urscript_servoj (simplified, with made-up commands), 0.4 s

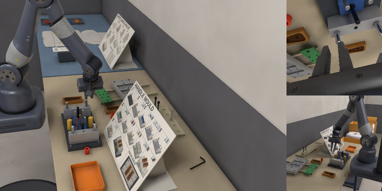R joints 18 30 113 32 50 46, 381 -10 144, 1 42 -91, -100 -4 -3, 17. Torso joints 595. Base. Camera 159 -1294 899, 32 81 -49, 94 -32 7
servoj([0.3173, 0.5188, 1.9677, 0.5565, 0.8740, 0.7962])
rq_move(216)
set_torso([0.595])
set_base([0.000, 0.000, 0.0000])

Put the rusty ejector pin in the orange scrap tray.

servoj([0.6905, 0.6038, 1.9383, 0.5361, 1.0972, 0.4970])
set_base([0.000, 0.000, 0.0001])
